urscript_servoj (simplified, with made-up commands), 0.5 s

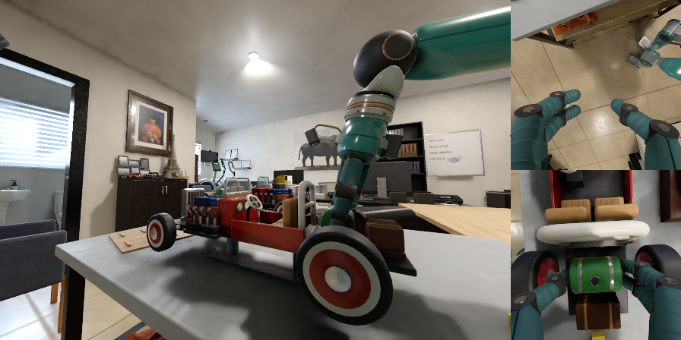R joints 122 91 -79 135 101 -71 111, 418 -181 98, 16 21 -96, 78 -63 0, 59, tips 0 -38 145, 12 38 147, -12 38 147. L joints 122 105 -63 118 -63 106 -103, 392 343 216, 0 0 -100, -87 -50 0, 39, tips 0 29 145, 12 -28 147, -12 -28 146. Torso joints 353. Base. Camera 178 -14 153, 99 -16 7, -16 -99 0
right: servoj([2.1239, 1.5817, -1.3789, 2.3550, 1.7552, -1.2362, 1.9383])
right: rq_move(136)
right: set_thumb([0.000, -0.038, 0.145])
right: set_index([0.012, 0.038, 0.147])
right: set_middle([-0.012, 0.038, 0.147])
left: servoj([2.1322, 1.8262, -1.0984, 2.0541, -1.0924, 1.8567, -1.8053])
left: rq_move(175)
left: set_thumb([0.000, 0.029, 0.145])
left: set_index([0.012, -0.028, 0.147])
left: set_middle([-0.012, -0.028, 0.146])
set_torso([0.353])
set_base([0.000, 0.000, 0.0000])

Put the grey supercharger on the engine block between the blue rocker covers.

right: servoj([2.1412, 1.5847, -1.3635, 2.3468, 1.7836, -1.2565, 1.9316])
right: rq_move(123)
right: set_thumb([0.000, -0.041, 0.145])
right: set_index([0.012, 0.041, 0.147])
right: set_middle([-0.012, 0.041, 0.147])
left: rq_move(174)
left: set_thumb([0.000, 0.029, 0.146])
left: set_index([0.012, -0.028, 0.146])
